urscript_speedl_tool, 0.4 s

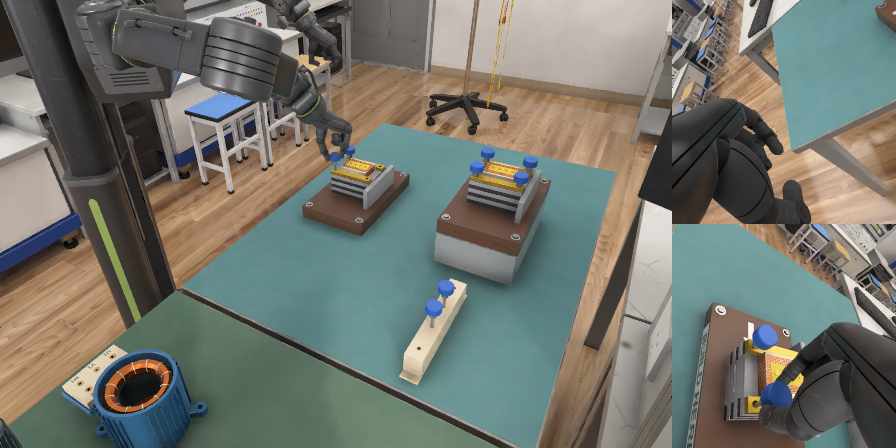R -19 494 946, 0 100 -5, 90 2 44, 11, tips 13 23 104, 13 54 106, 6 38 53, -9 36 47, -18 35 43. L -46 436 1366, 0 100 0, -96 0 28, 16, tips 14 -20 90, 14 -59 92, 5 -36 62, -8 -34 55, -18 -33 50. Base. Camera 617, -2 58 81, 100 3 0

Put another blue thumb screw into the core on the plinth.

speedl(in_tool([0.002, 0.000, 0.023, 0.00, 0.00, 0.00]), a=5) # right
rq_move(255) # right
set_thumb([0.000, 0.000, 0.000]) # right
set_index([0.000, 0.000, 0.000]) # right
set_middle([0.000, 0.000, 0.000]) # right
set_ring([0.000, 0.000, 0.000]) # right
set_little([0.000, 0.000, 0.000]) # right
speedl(in_tool([0.000, 0.000, 0.000, 0.00, 0.00, 0.00]), a=5) # left
rq_move(206) # left
set_thumb([0.000, 0.000, 0.000]) # left
set_index([0.000, 0.000, 0.000]) # left
set_middle([0.000, 0.000, 0.000]) # left
set_ring([0.000, 0.000, 0.000]) # left
set_little([0.000, 0.000, 0.000]) # left
set_base([0.000, 0.000, 0.000])
